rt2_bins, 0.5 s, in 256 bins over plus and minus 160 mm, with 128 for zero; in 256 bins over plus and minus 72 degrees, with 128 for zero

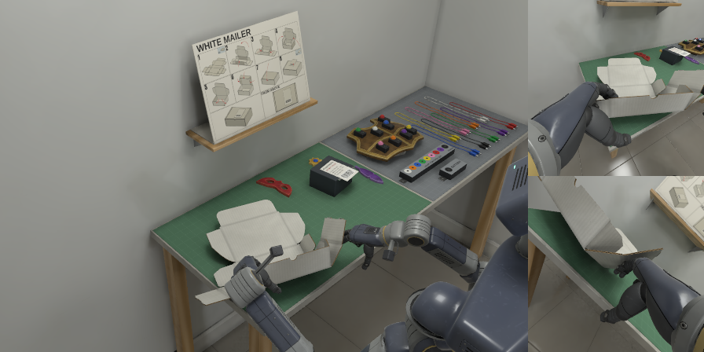R 502 -14 821, 27 10 -96, 90 33 29, 83, tips 15 -2 125, 24 96 126, 7 96 125, -10 40 66, -22 39 60. L 518 289 910, -3 -61 -79, -100 7 -2, 77, tips 15 -1 124, 23 -93 125, 7 -93 125, -10 -40 66, -21 -39 60. Base. Camera -263 921 1952, 64 -51 -58, -62 -78 1

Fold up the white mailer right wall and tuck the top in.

0 128 128 128 128 128 128 33 128 128 128 128 128 128 128 128 128 128 128 128 128 128 128 100 99 114 167 120 78 50 128 128 128 128 128 128 128 128 128 128 128 128 128 128 128 128 128 128
